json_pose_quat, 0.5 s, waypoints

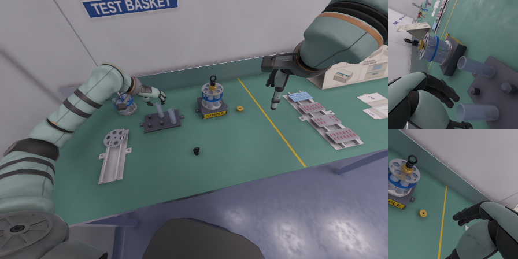R 527 -99 230, 0 0 -100, 100 0 0, 81, tips 13 -10 103, 18 89 104, 3 90 105. L 573 310 91, 30 17 -94, -48 88 0, 35, tips 13 -16 105, 18 -63 105, 3 -63 105. Base. Camera 197 23 465, 57 19 -80, 24 -97 -6
{"right": {"position": [0.527, -0.099, 0.230], "rotation": [0.001, -0.708, -0.706, 0.001], "gripper": 0.081, "thumb": [0.013, -0.010, 0.103], "index": [0.018, 0.089, 0.104], "middle": [0.003, 0.090, 0.105]}, "left": {"position": [0.573, 0.310, 0.091], "rotation": [0.167, -0.243, 0.954, 0.045], "gripper": 0.035, "thumb": [0.013, -0.016, 0.105], "index": [0.018, -0.063, 0.105], "middle": [0.003, -0.063, 0.105]}, "base": [0.000, 0.000, 0.000]}

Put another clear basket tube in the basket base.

{"left": {"position": [0.573, 0.310, 0.084], "middle": [0.003, -0.064, 0.105]}}
